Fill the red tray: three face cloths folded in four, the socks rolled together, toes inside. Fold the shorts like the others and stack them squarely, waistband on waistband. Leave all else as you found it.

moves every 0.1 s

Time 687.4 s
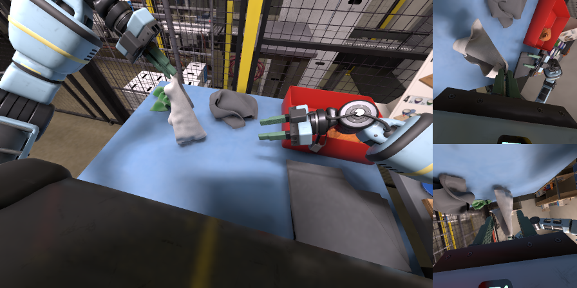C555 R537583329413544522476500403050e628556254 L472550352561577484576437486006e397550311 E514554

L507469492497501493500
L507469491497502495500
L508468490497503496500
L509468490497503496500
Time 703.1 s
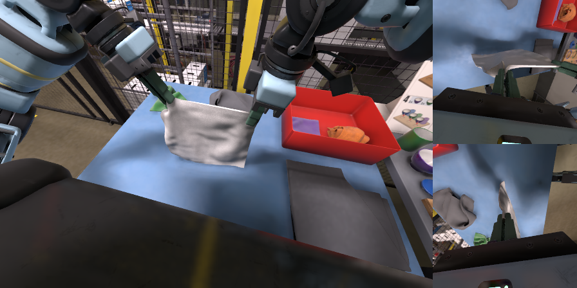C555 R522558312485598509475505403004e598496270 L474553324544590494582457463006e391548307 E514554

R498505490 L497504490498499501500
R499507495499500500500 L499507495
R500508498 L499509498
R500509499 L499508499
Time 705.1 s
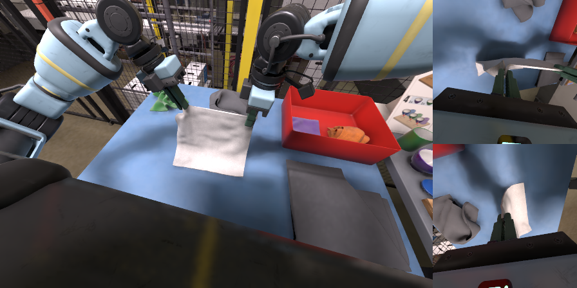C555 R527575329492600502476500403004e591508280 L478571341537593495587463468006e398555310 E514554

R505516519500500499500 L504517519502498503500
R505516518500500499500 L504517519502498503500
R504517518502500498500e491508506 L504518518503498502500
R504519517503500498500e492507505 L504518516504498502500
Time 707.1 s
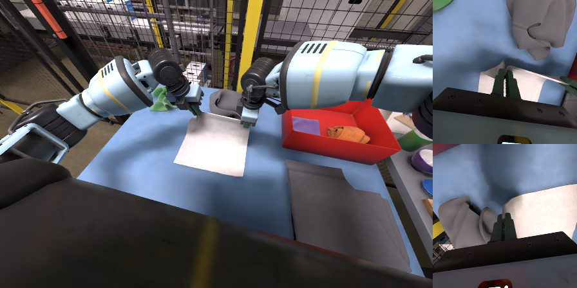C555 R532600349505598519476519405004e581521287 L483596361526594523595481474006e404563311 E514554

R498495487503500499500 L497496485505499503500
R498495487503500499500e503487496 L496496486504499503500
R497496487503500499500e502487496 L496496486504499503500
R497499485502500499500e502491497 L496499484504499503500
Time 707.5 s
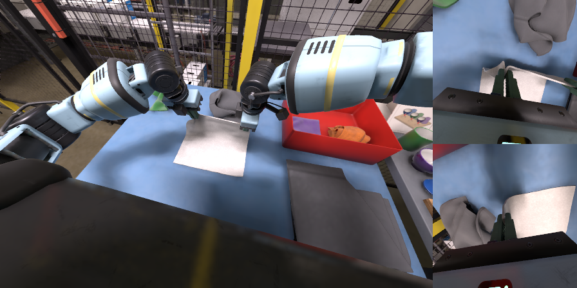C555 R531598343506597523477524406004e583515285 L482594354521593530596487474006e401562310 E514555

R496502483502500499500e502492497 L496503481505499502500
R496506481502499499500e502492497 L495507480504498502500
R496504482502499499500 L495506480504498502500
R496505482502500500500 L495505480504499502500
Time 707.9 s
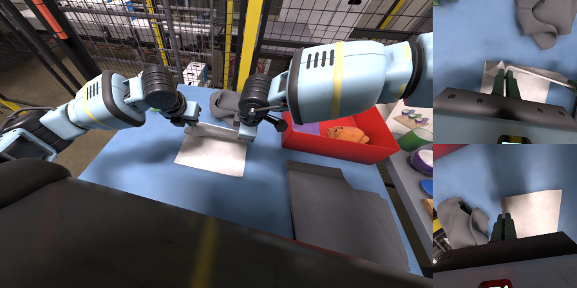C555 R529600336507596527478528406004e583513285 L480596347518591537597491476006e398564307 E514554

R497507481502500500500 L495507479503499502500
R497508482501499499500 L496508481503498502500
R496511483 L496512481
R496512484501499499500 L496514482501499502500
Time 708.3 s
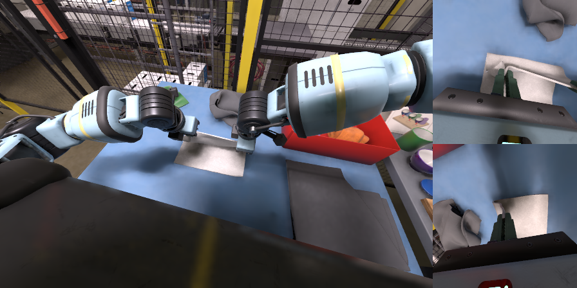C555 R527604328507596528479529407004e583512284 L478600338515590542597495477006e395566305 E514554

R497512484 L496514482501499502500
R497513483 L496514481501499502500
R497513483500499500500 L496513482501498502500
R497513486 L497513485501499502500
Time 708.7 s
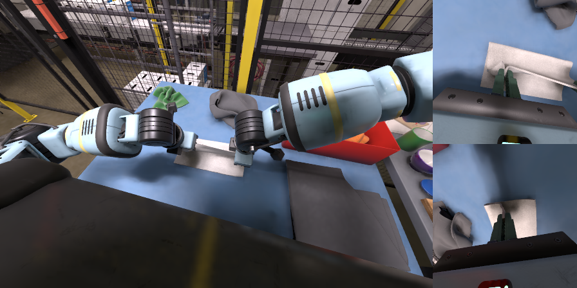C555 R526610321507595530480531407004e582514285 L476606330511589543598498479006e394570303 E514554

R498513489e495502502 L497513488
R498513490e494504503 L497513490e496503497
R498512490 L497513490
R498512491 L498512490
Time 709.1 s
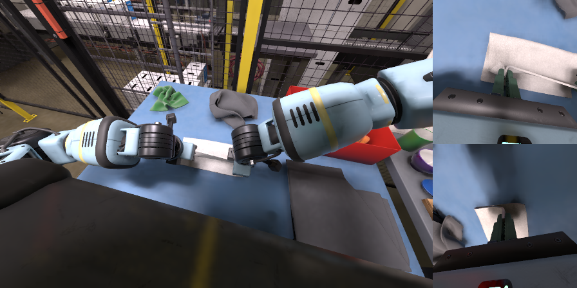C555 R525615316507595530480530407004e580515286 L475611325511589544598499479006e393571301 E514554

R498513491 L498512490
R499508494 L499507495
R500502498 L500503498
hold
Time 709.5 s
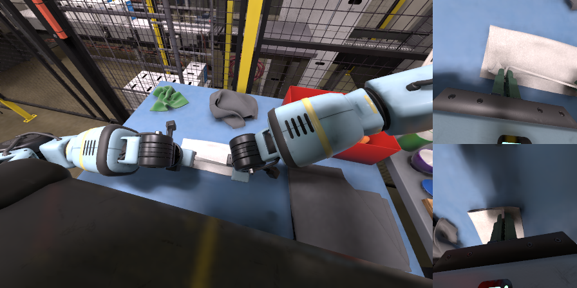C555 R524618313507595530480531407004e580518287 L475615322511589544598499479006e392573299 E514554

hold
R501495505 L501494507
R502489511 L502489514
R503486513 L503487516
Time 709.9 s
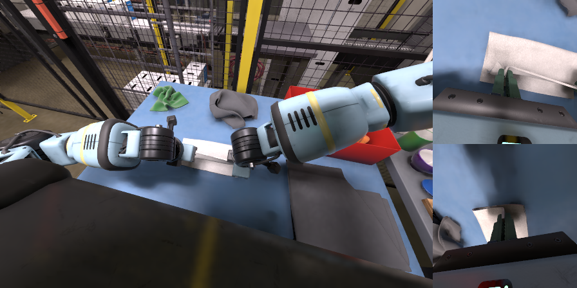C555 R525615316507595530480530407004e580516286 L475612326511589544598499479006e393572300 E514554

R503487513 L503487516
R502487513501500500500 L503487516
R502488511 L503489515
R501497504 L501498506
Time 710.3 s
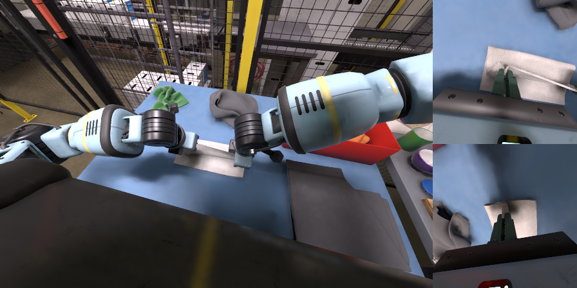C555 R526610321507595530480531407004e582514285 L477607332511589544598499479006e395570303 E514554

R499509495e494502502 L499508496
R497514491 L497513491
R497513491 L497513490
R498513491 L497513491
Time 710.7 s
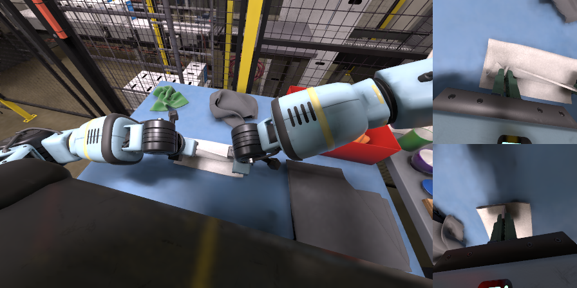C555 R525616318507595530480531407004e580515286 L476612328511589544598499479006e394572301 E514554

R499512492 L498512492e496502496
R499508495 L498507494
L499502498
hold
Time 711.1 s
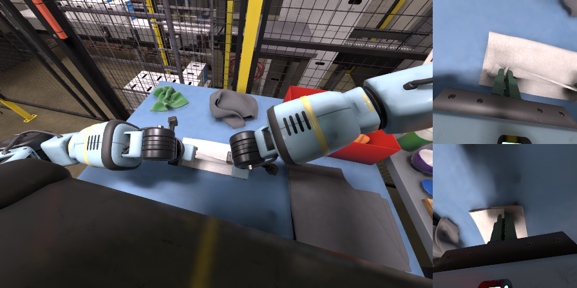C555 R524618316507595530480531407004e579518287 L475615326511589544598499479006e393572300 E514554

hold
R502489508 L502489508
R504479515499501500500 L504478516499500501500
R505475518 L505474519498500501500
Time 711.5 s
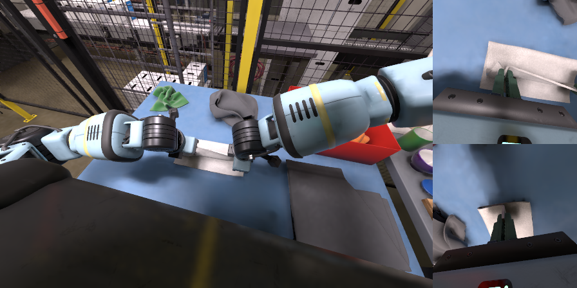C555 R525612320508595529480530407004e581515286 L476609331510590543598499479006e394570302 E514554

R505476518 L504475519498501501500
R504475518500501501500 L504475519
R504477518499501501500 L504476519499500500500
R505483520 L505482520498500501500
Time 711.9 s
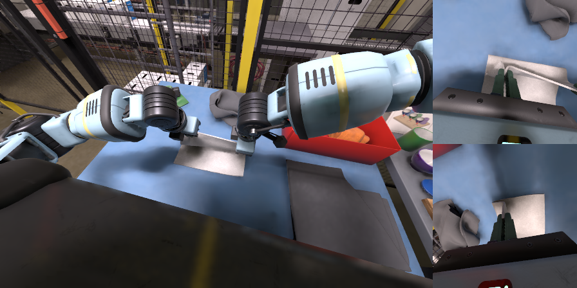C555 R527602328507596528478529407004e584511284 L478598339510591541598499478006e398566307 E514554

R505489522498501500500 L506488523498501501500e510490510
R505493522498501501500e499502501 L506491524498501501500
R505493522498500501500 L505492524498501501500
R506492522498500501500 L506492523
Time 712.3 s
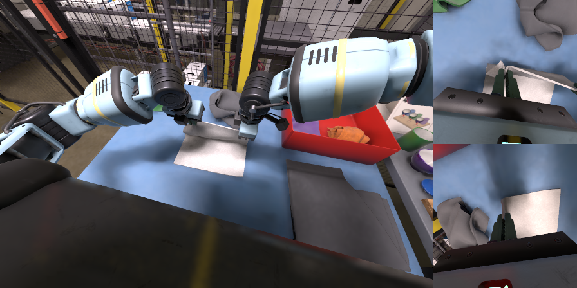C555 R530599338506597525477526406004e584512284 L481594350509592537597500476006e403562311 E514554

R505494519498501501500 L505493521499500501500
R501499505500501500500 L501498506500500500500
R497505490502500499500 L497505490
R496507482503499499500 L495508481502499499500
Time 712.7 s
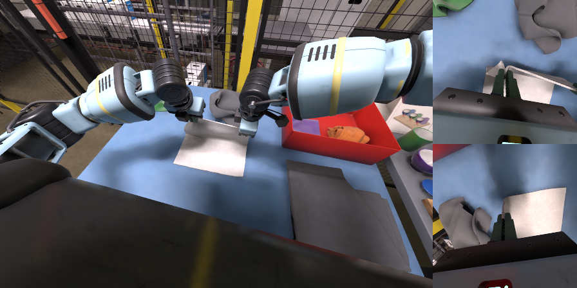C555 R530599338506596526477526406004e583513285 L481595350509592537597500477006e404562311 E514554

R496507482502499499500 L495508481503499499500
R496508483501499499500 L495509482503499499500
R496508483501499499500 L495510483
R496509484 L496511483501499500500
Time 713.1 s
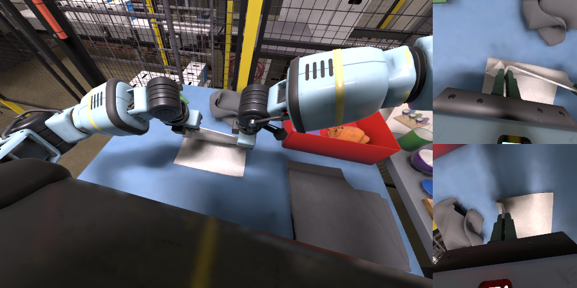C555 R528602331507596528479529407004e583512284 L479599342510591541597499478006e400565308 E514554

R497510485501500500500e496497500 L496512484501499500500
R497511485501499500500e496497500 L496512485502499499500
R497511486501499499500e498501501 L497512485
R497512486e497503502 L497512486
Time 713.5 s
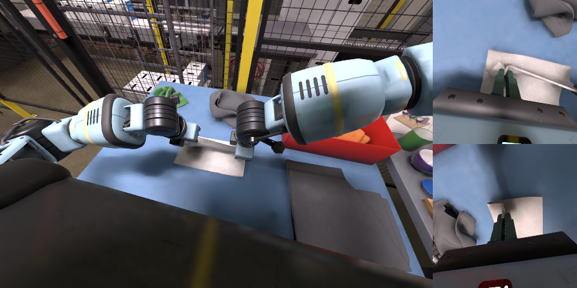C555 R526607324508595529480530407004e582511284 L478604335510590543598499479006e397568305 E514554

R497512486 L496513486501499500500
R497512488501499500500 L497513488
R498513489 L497513490
R498513491500500500500 L498513491e495502496
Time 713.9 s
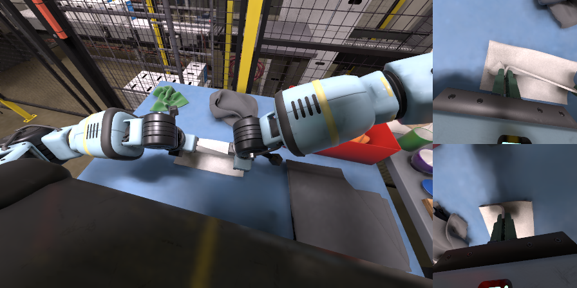C555 R525613319507595530480531407004e580513286 L476610330510589544598499479006e395570302 E514554

R498513491 L498513491
R498513491 L497512491
R498512491 L497512491
R499508494 L499507495
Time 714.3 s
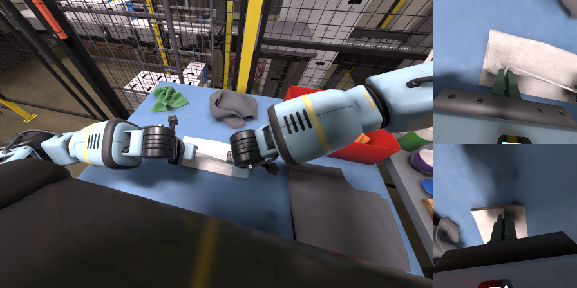C555 R524618315507595530480531407004e579517287 L475615326510589544598499479006e393572300 E514554

L500502499
hold
hold
L499499499498500500504
L499498499497500501514
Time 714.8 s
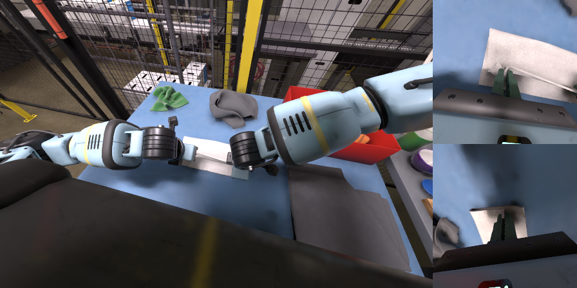C555 R524618315507595530480531407004e579517287 L475615326510590543598499479010e393572300 E514554

L499498499497500501500
L499498499496500501510
L499498499496500501500
R500500500500500500510 L499497498496500501500
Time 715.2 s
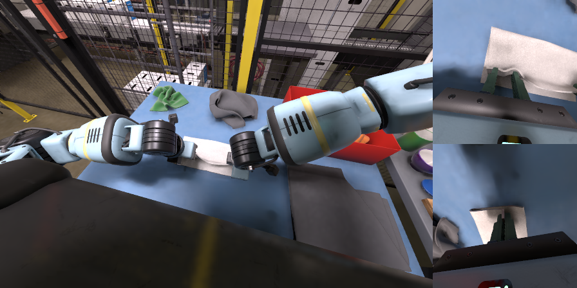C555 R524618315507595530480531407004e579517287 L475614326509592538598499479030e394571301 E514554

R499499499497500501506 L497494497495500500500
R499498497494500501505 L495490496494501500504
R499498496493500502500 L494488496494501500500
R499499496492500502510 L495488495494500500500
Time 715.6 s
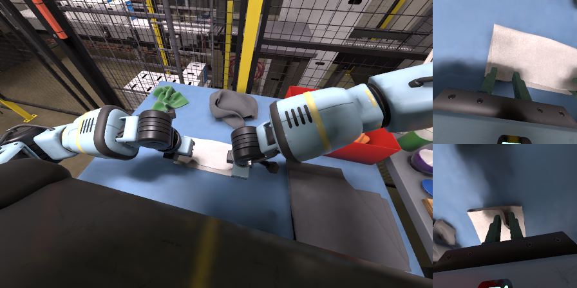C555 R524618314506597523480524405018e581518287 L473610324509595530598498479034e392569301 E514554

R499499496492500502500 L495488495493500500500
R499498496493500502506 L494489496493500499500
R499495495495500501500 L490489501494501498500
R499493495496500501505e501494498 L486490506494501498503
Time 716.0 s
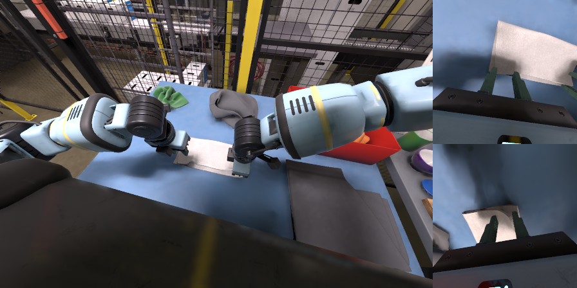C555 R524617312503599513479513403032e583519286 L470605323511597520598494479034e389565301 E514554

R499491495496500501500e502495498 L484490508494500498500
R500491495496500501505e505497498 L485491508494500498500e492493495
R500492495496500501500e505498498 L485491508493501498500e487490494
R502491496496499501500e507497497 L485491508494501497500
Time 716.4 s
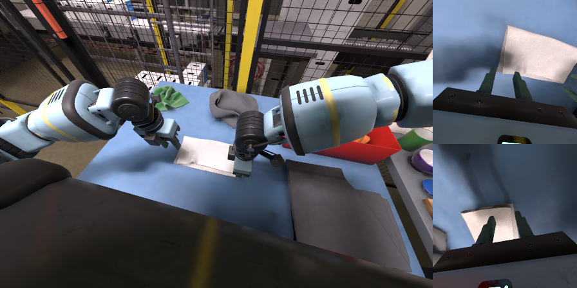C555 R523613310502600507479507402042e584516285 L463601326514599510597489479037e383560298 E514555

R508488497498493501500e512493494 L487495510495500498500
R515486498499487502500 L489500510496500499500
R518484500499485502500 L490501511497500500500
R519485500499484502503 L490502511496500500500
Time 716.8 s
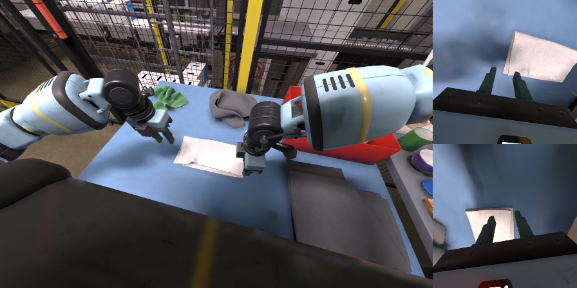C555 R529607309498600504495504400042e592514282 L458600331516599504597485479037e380558296 E514554

R518485500499484502500 L490502512496501500500
R518485500499484502500 L489502512497501500500
R519484500500484502500 L490501511497500500500
R519485499500484502500 L490501510497500500500
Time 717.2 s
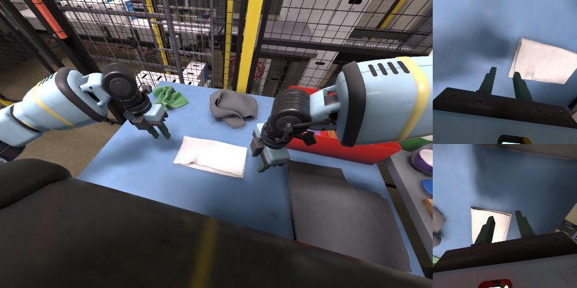C555 R537600309494600503520504402045e603513276 L453600336516599498597484480037e380558296 E514554

R518489501500485502500 L494501506498500499500
R518493503501486501503
R519495504502486501500e516500488 L500500501
R519495504502486502500e516500487
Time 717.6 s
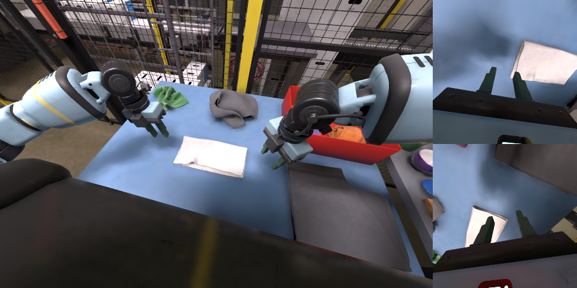C555 R545596310491600503541506409048e611513270 L452601337517598496596482480037e380558295 E514554

R519495504502486502500
R519496503503486501500
R519495504503486501500
R518495504502486502500
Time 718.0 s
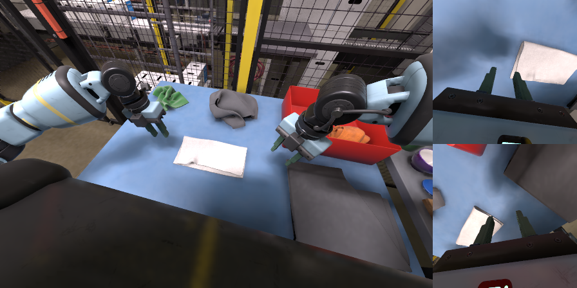C555 R554594312488599504560511420048e618514264 L452600337517598496596483480037e380558295 E514554

R518495504502486502500
R519495503502486501503
R519495503502486501500
R517495503502487502500
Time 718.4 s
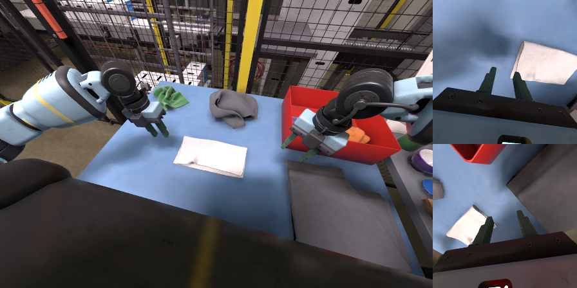C555 R562591313485599504575515436051e624517259 L452600337517598496596483480037e380558295 E514554

R510497502501492501500
hold
hold
R500500500500500500500
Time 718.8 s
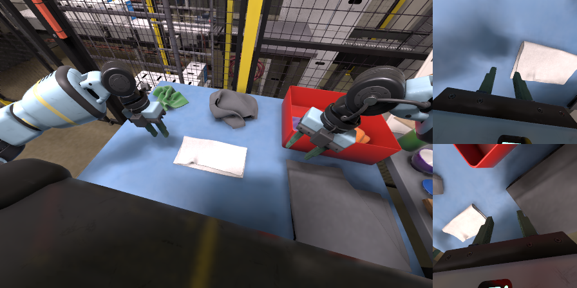C555 R565590314483599504579516441051e626518257 L452600337517598496596483480037e380558295 E514554

hold
hold
hold
L507507497
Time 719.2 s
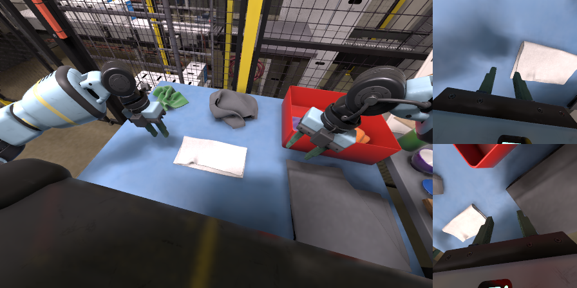C555 R565590314483598504579516441051e626518257 L452600337517598496596483480037e380558295 E514554

L515514495
R500501500 L518516494
L518516494
L518516494
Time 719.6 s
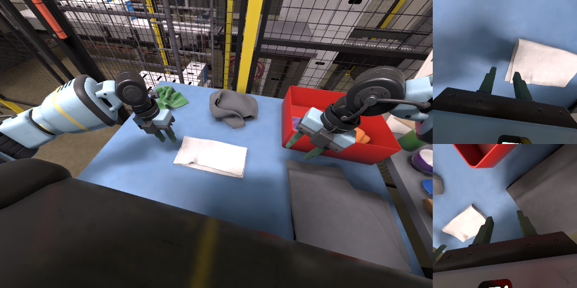C555 R565591314483598504579516441051e626518257 L459607335517598496596483480037e384562298 E514554

L518515494
L518515494
L516516494
L510515497
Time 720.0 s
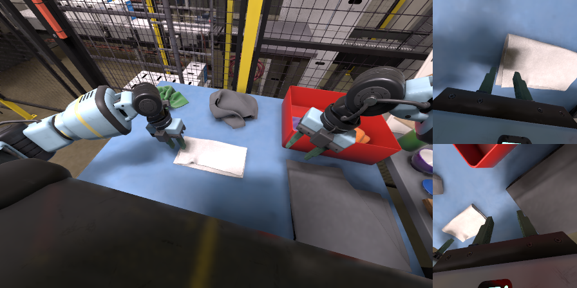C555 R565591314483599504579516441051e626518257 L466614332517598496596483480037e389567300 E514554

L503514499
L500514500
L500513500
L500507500
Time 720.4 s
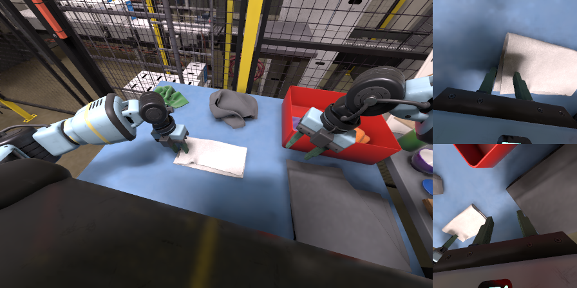C555 R565591314483599504579516441051e626518257 L467620332517598496596483480037e390569299 E514554

L500502500500500500493
hold
L502500500500500500490
L503500500500500501490
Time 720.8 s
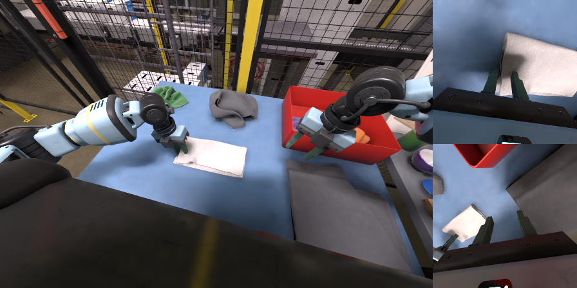C555 R565591314483599504579516441051e626518257 L468620332517598496596483480028e390570299 E514554

L503500499500500501490e502497503
L502500499500500500492
L502501499500500500491
L502501499
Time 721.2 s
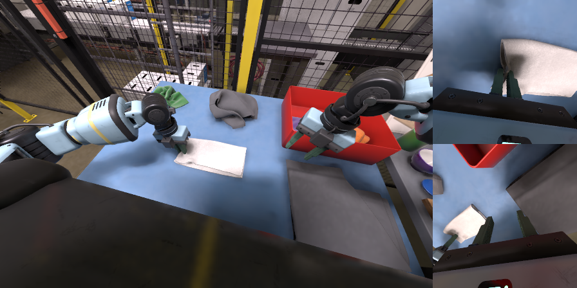C555 R565591314483598504579516441051e626518257 L469620332516599497596483480009e391569300 E514554

L503501500500500500495
L503501500500500500495
L502502499
L502502499
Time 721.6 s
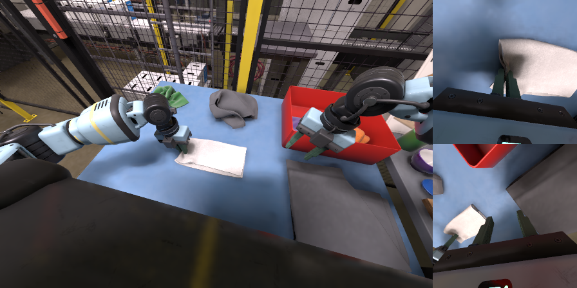C555 R565591314483598504579516441051e626518257 L470620332516599497597483480007e391569301 E514554

hold
L500501500
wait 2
L502497500
L503493499500500501500
